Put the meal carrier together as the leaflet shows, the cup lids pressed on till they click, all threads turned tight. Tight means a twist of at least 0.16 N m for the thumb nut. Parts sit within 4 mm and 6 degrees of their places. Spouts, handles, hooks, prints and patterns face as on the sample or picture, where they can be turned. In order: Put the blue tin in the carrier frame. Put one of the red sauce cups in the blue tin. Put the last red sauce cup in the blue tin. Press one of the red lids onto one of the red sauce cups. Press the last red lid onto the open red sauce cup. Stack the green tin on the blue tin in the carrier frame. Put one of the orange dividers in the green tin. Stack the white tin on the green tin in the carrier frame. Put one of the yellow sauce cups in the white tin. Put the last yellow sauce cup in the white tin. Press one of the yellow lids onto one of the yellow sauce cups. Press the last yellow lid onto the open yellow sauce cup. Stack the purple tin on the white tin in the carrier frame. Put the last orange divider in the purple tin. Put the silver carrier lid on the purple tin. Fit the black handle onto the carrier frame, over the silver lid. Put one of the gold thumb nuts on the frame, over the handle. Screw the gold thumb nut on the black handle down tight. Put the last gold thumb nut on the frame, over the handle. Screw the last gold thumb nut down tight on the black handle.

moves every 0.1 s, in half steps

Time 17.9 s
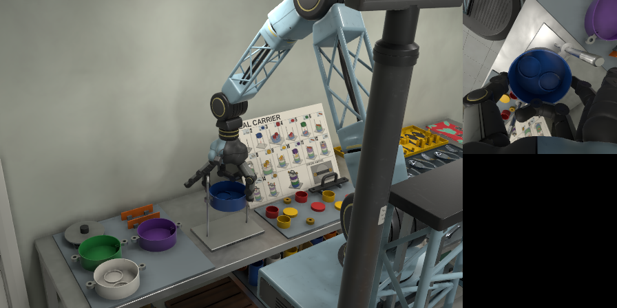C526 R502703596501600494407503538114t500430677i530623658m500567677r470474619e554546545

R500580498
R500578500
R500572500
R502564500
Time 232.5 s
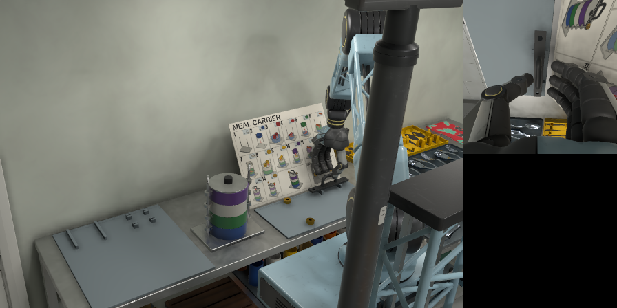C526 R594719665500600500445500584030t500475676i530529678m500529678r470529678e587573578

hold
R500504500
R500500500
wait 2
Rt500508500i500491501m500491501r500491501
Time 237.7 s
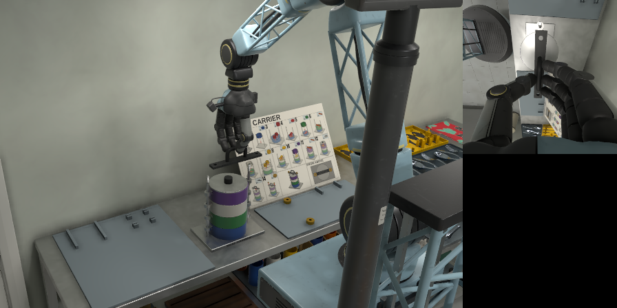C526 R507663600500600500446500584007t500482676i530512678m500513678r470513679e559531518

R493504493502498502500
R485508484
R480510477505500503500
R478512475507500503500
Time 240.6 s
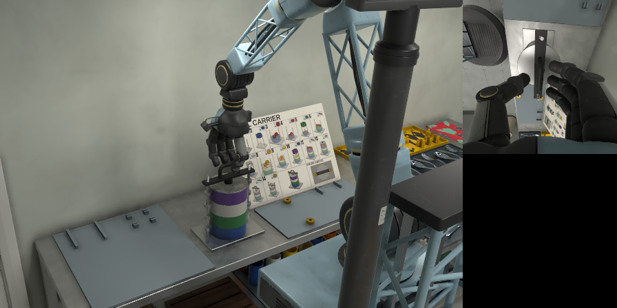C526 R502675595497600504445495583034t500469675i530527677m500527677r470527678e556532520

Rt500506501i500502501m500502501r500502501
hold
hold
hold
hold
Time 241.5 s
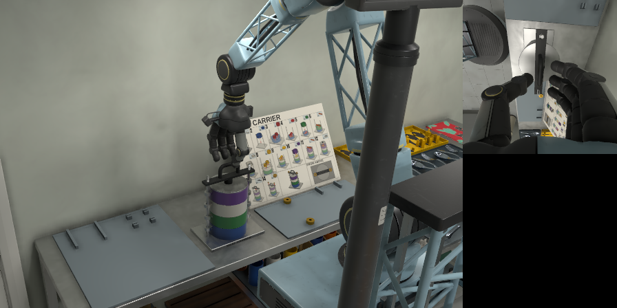C526 R504670595497600504445495583031t500475676i530529678m500529678r470529678e558531517

R567482515
R588494518500498500500
R596516518500488500500
R594538519498478498500
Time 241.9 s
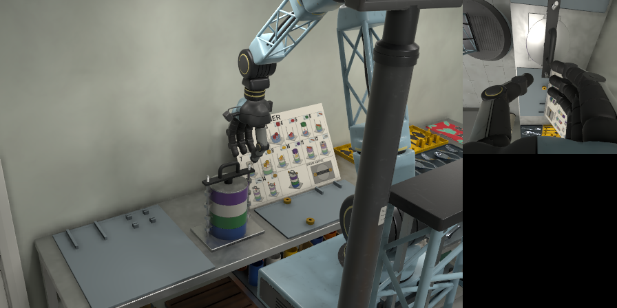C526 R520669599496600504442495582031t500475676i530529678m500529678r470529678e565529515

R588558518498470498500
R584568516497466496500
R582570515500466498500
R579572513499466496500
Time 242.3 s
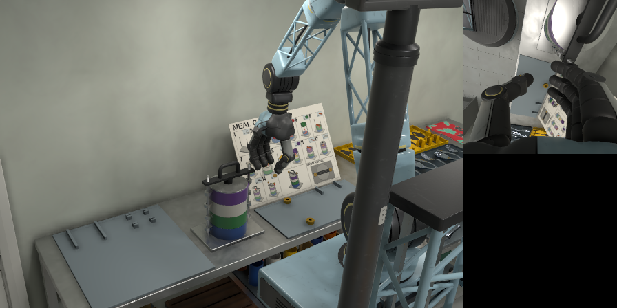C526 R537682602497600502426497567031t500475676i530529678m500529678r470529678e568532524

R580572515499466496500
R579572513497466496500
R580572515498466498500
R577572513500468498500
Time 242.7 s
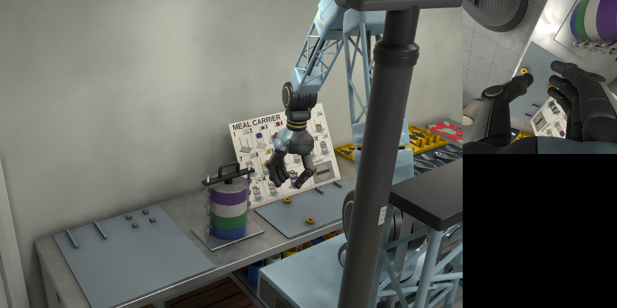C526 R553696605499600500412499547031t500475676i530529678m500529678r470529678e573537536

R571578512502476498500
R561584510500488498500
R550582510500496500500
R540574507
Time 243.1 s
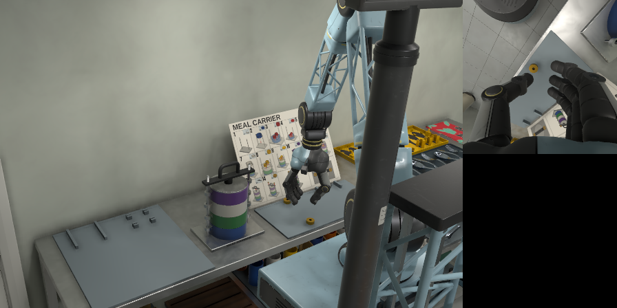C526 R566713608500600499407500537031t500475676i530529678m500529678r470529678e578545549

R525556502502500500500
R510542500
R502522502
R500508500
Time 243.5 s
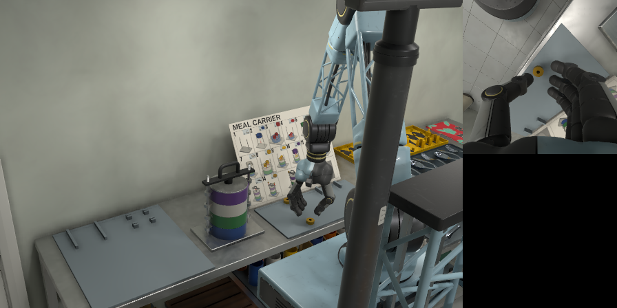C526 R569722608500600500407500537031t500475676i530529678m500529678r470529678e579550556

hold
hold
hold
Rt500497501i500505501m500503501r500505501
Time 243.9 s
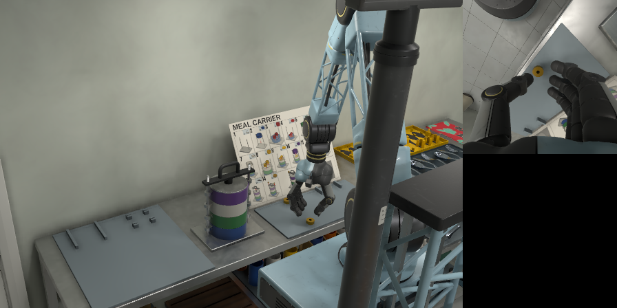C526 R569722608500600500407500537031t500475676i530529678m500529678r470529679e579550556

Rt500481506i500520503m500517505r500520503
Rt500461507i500557500m500539505r500557500
Rt500446501i500580484m500547500r500580484
Rt500452495i500570476m500543495r500569476
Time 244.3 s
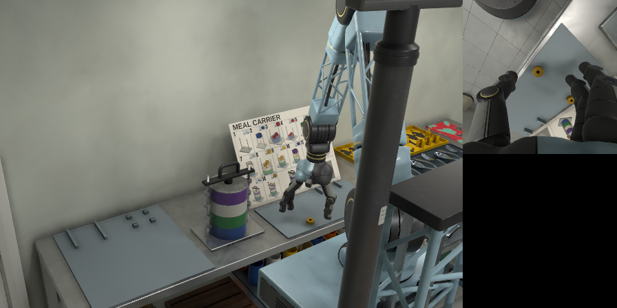C526 R569722608500600500407500537116t500432683i530598675m500572683r470598675e579550556

Rt500468493r500539479
Rt500482494i500515488r500517487
Ri500505495
Ri500505496
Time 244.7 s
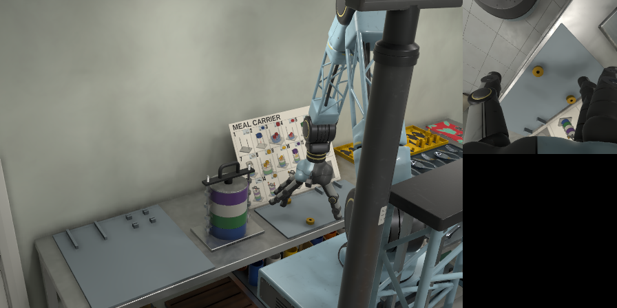C526 R569722608500600500407500537152t500409676i530620661m500590679r470624657e579550556

R500506500t500501499i500505496m500497499
R502514500t500505500m500494500
R502526500t500509500m500491500
R502538500t500510500m500490500
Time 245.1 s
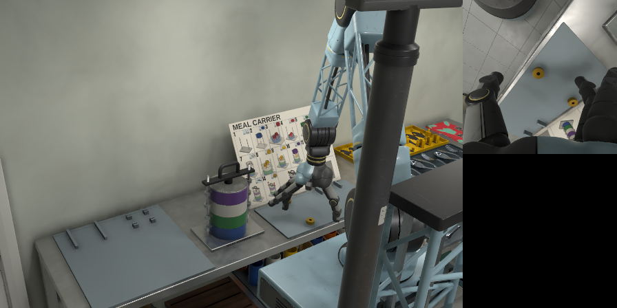C526 R569726608500600500407500537142t500416676i530624658m500581679r470625657e578552558

R502540500t500510499m500490499
R500532500t500508499m500490499
R500518498t500507500m500490500
Rt500506500m500490500
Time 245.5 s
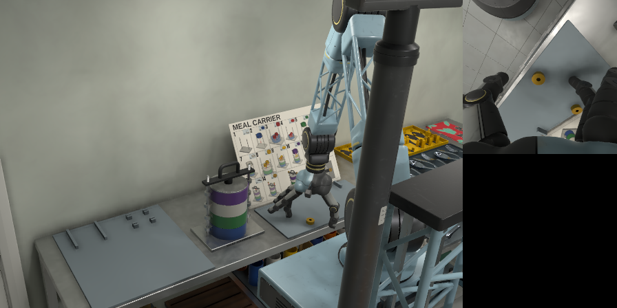C526 R570731608500600500407500537119t500426676i530623658m500568678r470625657e578556563

R500502500t500507500m500489500
Rt500508500m500489500
Rt500508500m500489500
Rt500508500m500489500
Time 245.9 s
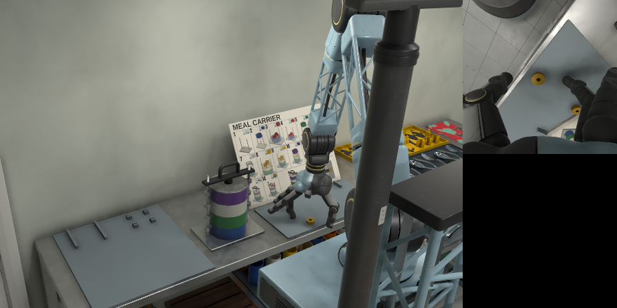C526 R570732608500600500407500537097t500434676i530623658m500555678r470625657e578556563

Rt500508500m500489500
Rt500509500m500489500
Rt500509500m500489500
Rt500509500m500488500
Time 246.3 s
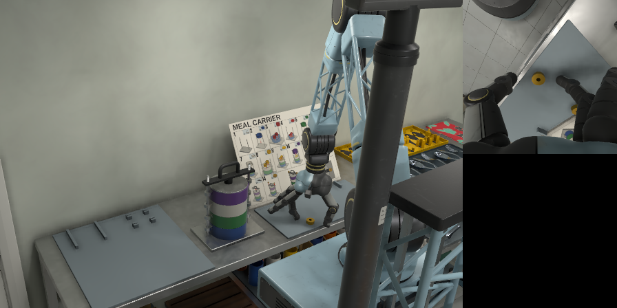C526 R570731608500600500407500537074t500444676i530623658m500541678r470625657e578556563

Rt500509500m500488500
Rt500509500m500488500
Rt500510500m500488500
Rt500511500m500489500
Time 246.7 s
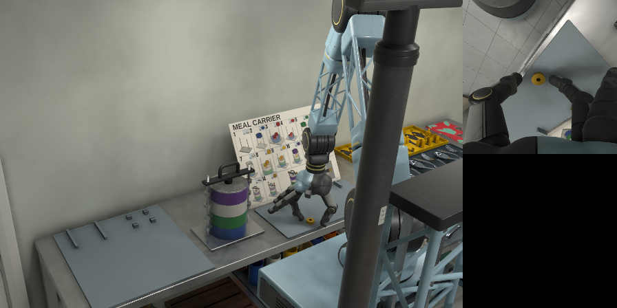C526 R570731608500600500407500537049t500454676i530623658m500527678r470625657e578556563

Rt500512500m500489500
Rt500512500m500495500
Rt500512500m500495500
Rt500513500m500500499
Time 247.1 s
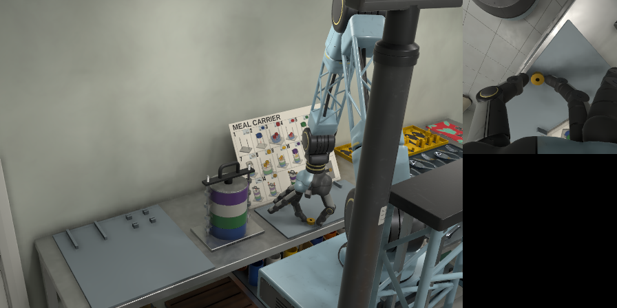C526 R570731608500600500407500537028t500468676i530623658m500519678r470625657e578556563

Rt500513500m500501500
Rt500502499m500498499
Rt500502498i500500499m500490497r500498502
Rt500504497i500496503m500483494r500496504
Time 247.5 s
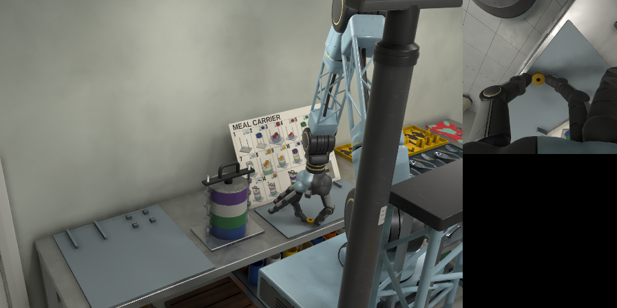C526 R570732608500600500407500537024t500471676i530621660m500519678r470624657e578556563

Rt500508497i500493506m500482494r500493506
Rt500509497i500493505m500485495r500492506
Rt500510497i500494504r500492506
Ri500495503r500492506
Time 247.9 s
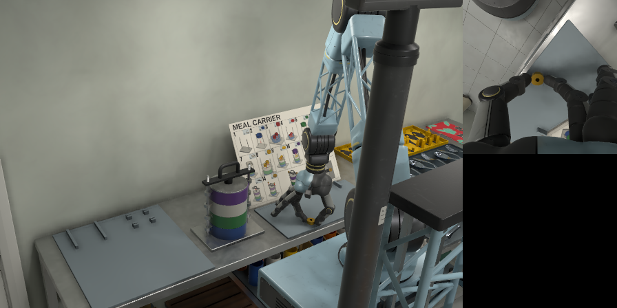C526 R570732608500600500407500537023t500471676i530611668m500517678r470615665e578556563

Ri500492505r500492505
Ri500492505r500492505
R500496500i500492505r500492505
R500480500r500492505
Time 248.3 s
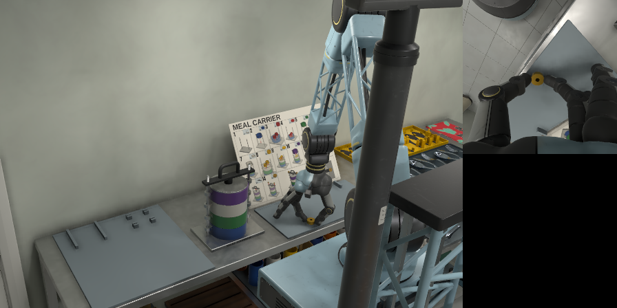C526 R570731608500600500407500537023t500471676i530602673m500517678r470605671e578556563

R496458501i500497502r500492504
R486438502r500492504
R474426504
R465422508i500501499r500496502
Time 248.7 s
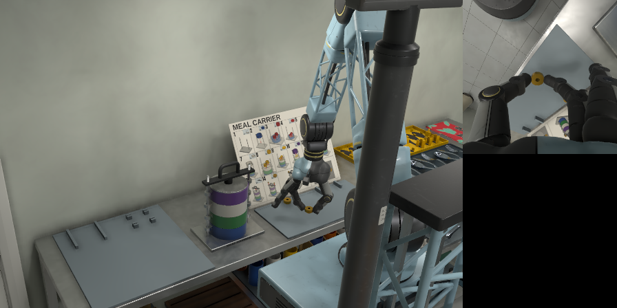C526 R566719609500600500407500537023t500471676i530601675m500517678r470596676e578549555

R461422509
R461424509
R459424509i500498501
R459424509
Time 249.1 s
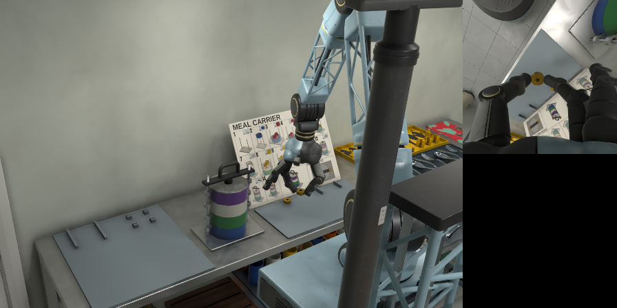C526 R558703610500600500407500537023t500471676i530601674m500517678r470595676e575542545

R459424509
R461424509
R461424509
R461424509
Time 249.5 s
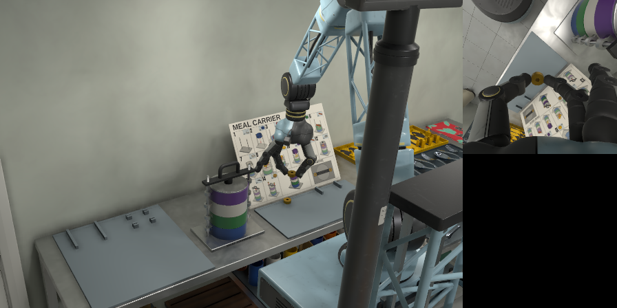C526 R550688612500600500407500537023t500471676i530599675m500517678r470595676e574536535

R459426507
R454430502
R444434493500498500500
R430444479500490500500
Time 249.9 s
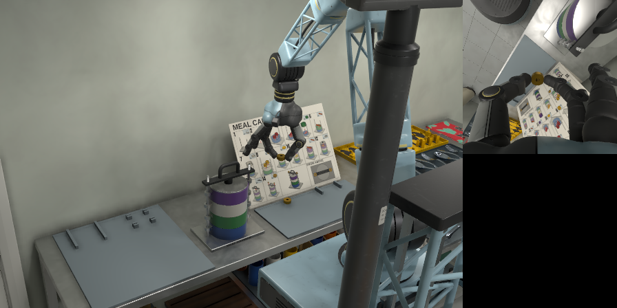C526 R540674611500600500407500536023t500471676i530599675m500517678r470595676e572533528

R419454467500482500500
R409472455498476500500
R404484447498474500500
R401492442500474500500
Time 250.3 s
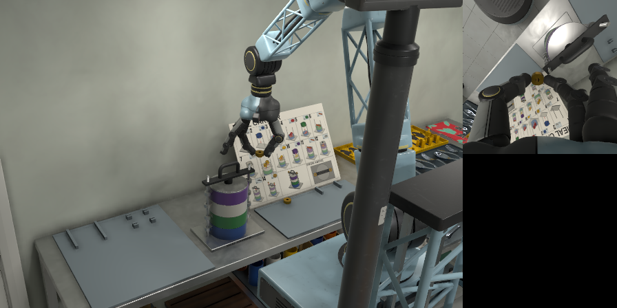C526 R522668602500600500402500520023t500471676i530599675m500517678r470595676e568531522

R402492437500474500500
R402492437500474500500
R405494441498476500500
R412496448498478500500
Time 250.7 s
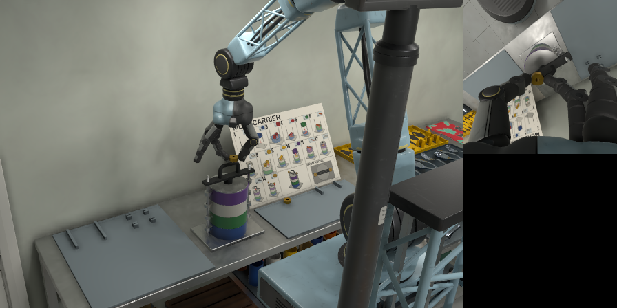C526 R502667590501600500400501503023t500471676i530599675m500517678r470595676e563530518

R424498458500482502500
R436508478500486502500
R445518497
R456524514
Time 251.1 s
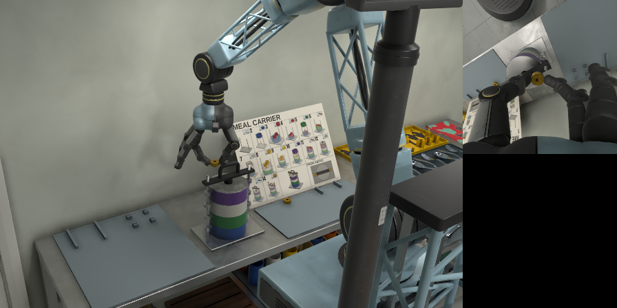C526 R489669586500600500400500495023t500471676i530599675m500517678r470595676e558532521

R468522516
R486512511
hold
hold
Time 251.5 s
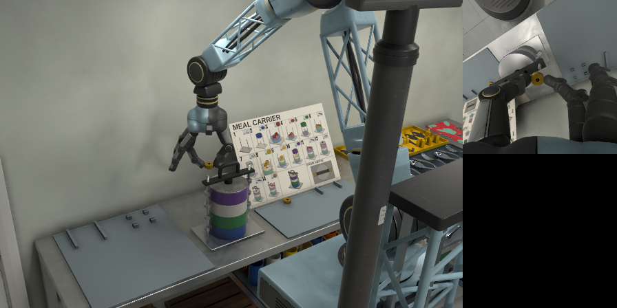C526 R486672588500600500400500495023t500471676i530599675m500517678r470595676e555535525

hold
R500498500500498500500
R500500500
hold
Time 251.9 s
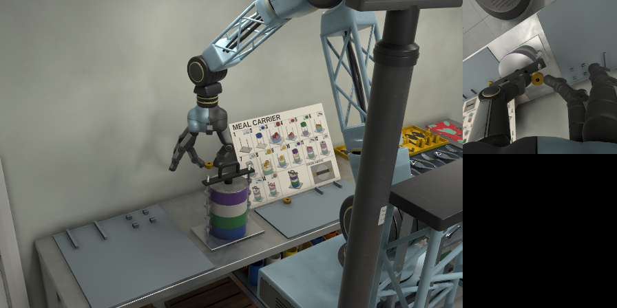C526 R486672588500600500400500494023t500471676i530599675m500517678r470595676e555535524

hold
hold
R499506492
R495514485498500502500
R495520485
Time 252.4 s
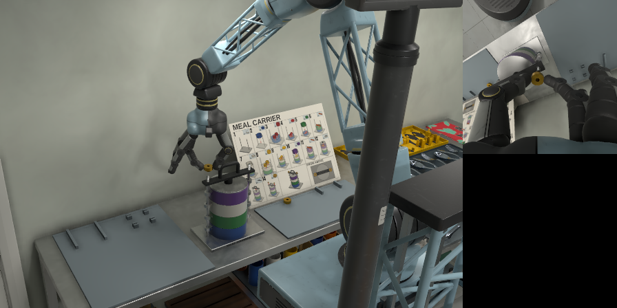C526 R486673586499600499400499494023t500471676i530599675m500517678r470595676e555535525

R498520490
R499516496
R500510498
R500508498
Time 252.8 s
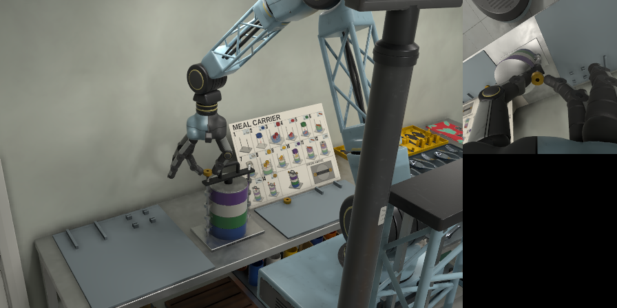C526 R486676585499600499400499494023t500471676i530599675m500517678r470595676e554535526

R500508500
R500508500
R500506500
hold
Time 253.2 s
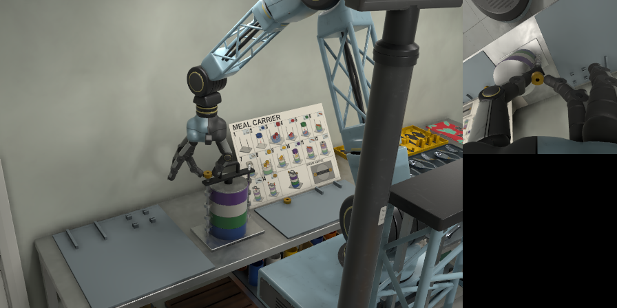C526 R486678585499600499400499494023t500471676i530599675m500517678r470595676e554536526

hold
R500500500
hold
hold
R500504500
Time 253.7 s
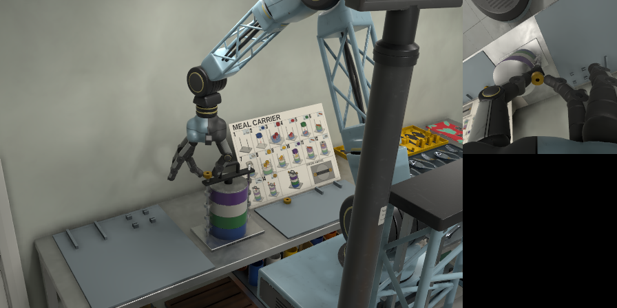C526 R486678585499600499400499494023t500471676i530599675m500517678r470595676e553536527

R500506500502500498500
R500508500
R500508500
R502506500
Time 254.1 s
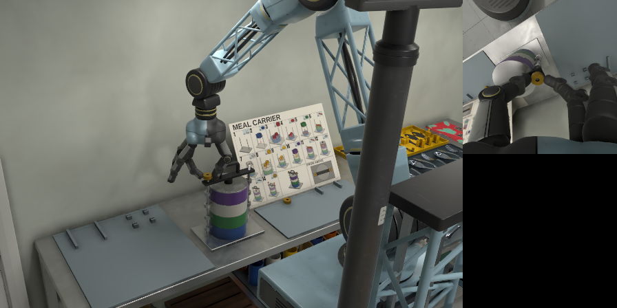C526 R486680585500600500400500494023t500471676i530599675m500517678r470595676e552536527

R500504500
hold
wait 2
R500502500500504500500
R500502502500514500500
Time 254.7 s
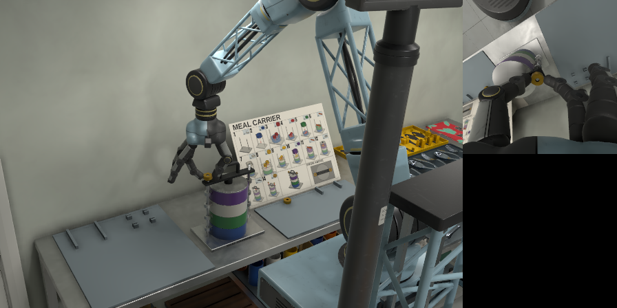C526 R486680585500600500400500495023t500471676i530599675m500517678r470595676e552536527

R500504502500544500500
R500504502500576500500
R501504504500594500500
R503504504500600498500
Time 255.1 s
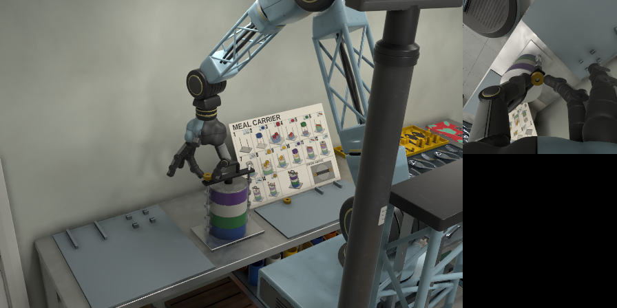C526 R486680586500600500407500537023t500471676i530599675m500517678r470595676e550536525

R503504504500600498500
R502504502500600498500
R502502502502598500500
R502504502502598500500
